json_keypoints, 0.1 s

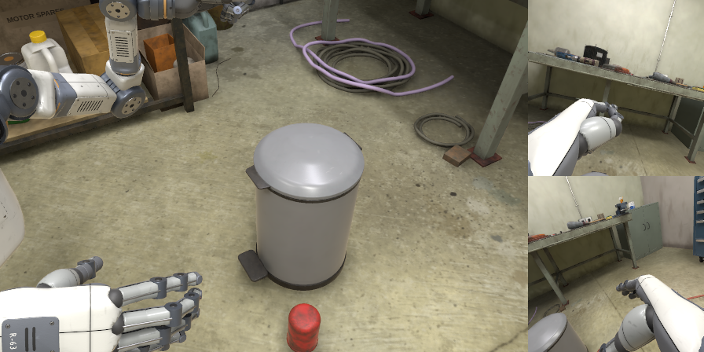R 426 -54 648, 12 82 -56, 99 -4 15, 96, tips 15 -12 123, 21 106 124, 4 106 125, -13 107 122, -28 104 102. L 402 413 704, 87 -13 -48, -34 -85 -40, 0, tips 34 -81 94, 29 -110 122, 5 -40 68, -10 -36 67, -23 -36 66. Camera 623 -265 1038, -21 69 -69, 96 29 0
{"right": {"points": [412.0, -152.8, 715.8, 368.7, -52.3, 639.7, 483.3, -56.6, 657.3], "thumb": [14.9, -12.0, 123.1], "index": [21.1, 105.6, 124.2], "middle": [3.9, 106.3, 125.3], "ring": [-12.6, 106.7, 121.6], "little": [-28.2, 104.3, 102.2]}, "left": {"points": [297.3, 427.7, 761.6, 398.2, 404.0, 700.3, 405.1, 421.0, 708.3], "thumb": [34.0, -81.1, 94.2], "index": [28.5, -110.4, 122.3], "middle": [5.4, -40.1, 67.7], "ring": [-10.1, -36.4, 66.8], "little": [-23.3, -35.7, 66.2]}}

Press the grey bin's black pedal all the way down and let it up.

{"right": {"points": [412.0, -152.7, 715.8, 368.7, -52.2, 639.7, 483.3, -56.4, 657.3]}, "left": {"points": [297.3, 427.8, 761.6, 398.2, 404.2, 700.3, 405.1, 421.2, 708.4], "thumb": [33.0, -78.7, 94.3], "index": [29.0, -111.1, 121.3], "middle": [5.4, -40.1, 64.5], "ring": [-10.0, -37.1, 59.9], "little": [-21.2, -36.7, 56.8]}}
